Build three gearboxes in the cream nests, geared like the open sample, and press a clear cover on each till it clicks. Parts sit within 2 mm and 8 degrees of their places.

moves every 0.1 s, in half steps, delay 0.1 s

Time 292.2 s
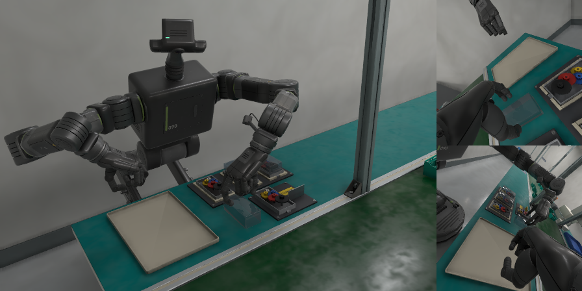C524 R436623475500600500592500539007t518531607i518563608m506543574r490540566l479539560e359601509 L507637484500600501585500552060t515491624i523416625m506415625r490460566l479461560e547597569

hold
hold
hold
L499508502
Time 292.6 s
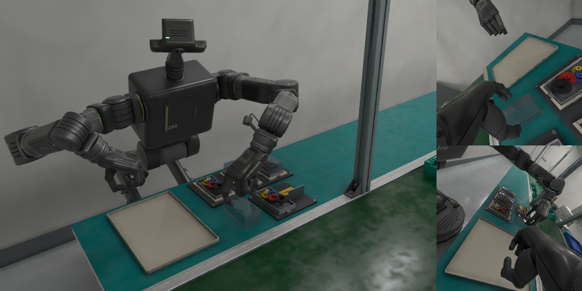C524 R436623475500600500592500539007t518531607i518563608m506543574r490540566l479539560e359601509 L508637484500600500585500552060t515491624i523416625m506415625r490460566l479461560e547597569

L498518500e495506495
L498532500
L500534500
L500528502
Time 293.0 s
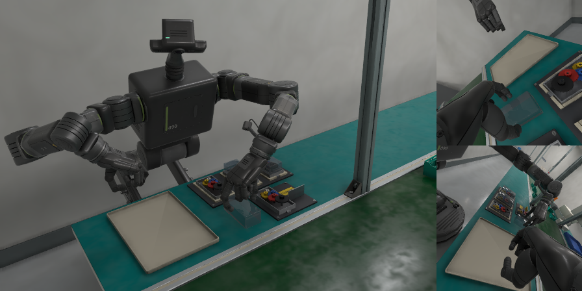C524 R436623475500600500592500539007t518531607i518563608m506543574r490540566l479539560e359601509 L507642484500600500585500552060t515491624i523416625m506415625r490460566l479461560e547598569

L500516502
hold
hold
L501498504
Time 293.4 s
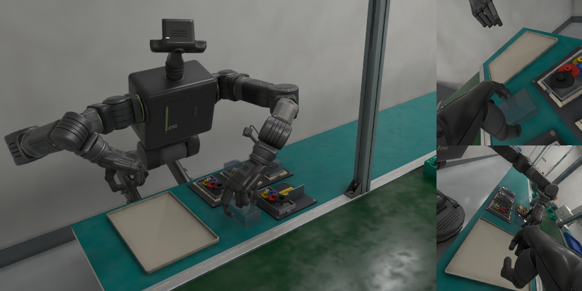C524 R436623475500600500592500539007t518531607i518563608m506543574r490540566l479539560e359601509 L507646483500600500585500552060t515491624i523416625m506415625r490460566l479461560e547601569

Lt500494500i500505500m500505500
hold
Li500505500m500505500
Lt500496500i500505500m500505500
Lt500501500i500505500m500505500
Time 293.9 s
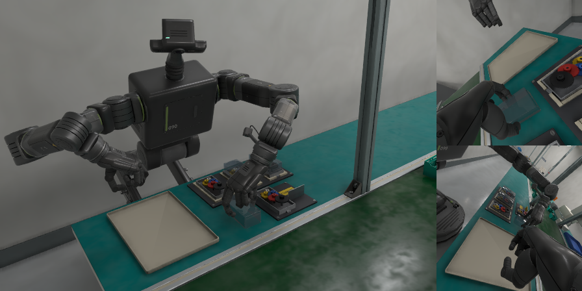C524 R436623475500600500592500539007t518531607i518563608m506543574r490540566l479539560e359601509 L507646484500600500585500552051t515486624i523420625m506420626r490460566l479461560e547601569

Li500499500m500502500
Lt501487499i500505500m500505499r500500499l500500499
Lt502471495i499510499m500510497r500500497l501500497
Lt503462490i499517497m500516495
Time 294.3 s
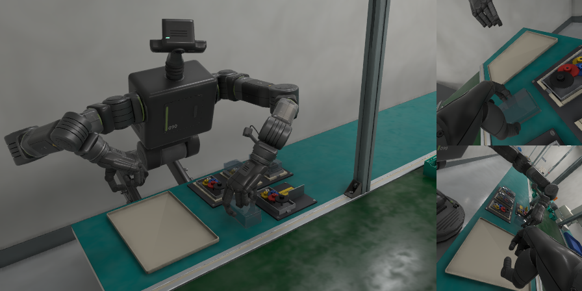C524 R436623475500600500592500539007t518531607i518563608m506543574r490540566l479539560e359601509 L507646484500600500585500552048t515486624i524422625m506423626r490460566l479461559e547601569

Li498517496r500500497
L499490502t503464489i498520495m500519494r500500497l501499497
L499478502
L498456509r500500497
